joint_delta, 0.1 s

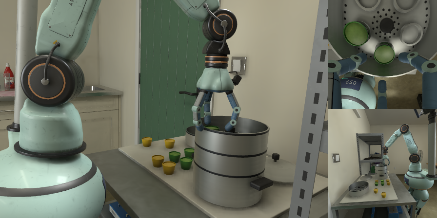R joints 27 8 120 3 46 86, 346 -176 227, 0 0 -100, -42 -91 0, 67, tips 0 -40 146, 36 21 147, -37 21 147. Torso joints 306. Base. Camera -121 -662 394, 53 83 -19, 85 -53 3

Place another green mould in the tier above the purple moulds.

R460470487493541486498t500500500i500500500m502499500 B500500500
